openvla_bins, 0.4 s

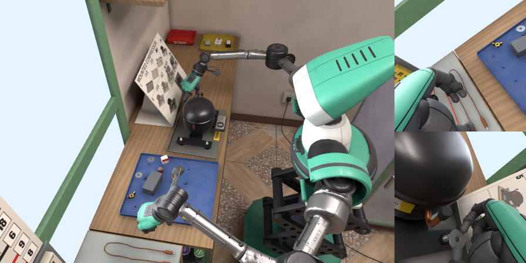R -29 -151 1476, 1 69 72, -72 50 -47, 13, tips 18 27 107, 18 65 108, 6 44 64, -10 41 57, -22 41 52. L -112 272 906, 22 60 77, 95 3 -30, 40, tips 15 -19 124, 24 -74 125, 7 -74 125, -10 -40 66, -21 -39 60. Base. Camera 1848, 0 -69 -73

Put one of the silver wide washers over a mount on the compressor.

129 134 140 128 127 126 0 128 128 128 128 128 128 128 128 128 128 128 128 128 128 128 128 128 128 128 128 128 105 128 128 128 128 128 128 128 128 128 128 128 128 128 128 128 128 128 128
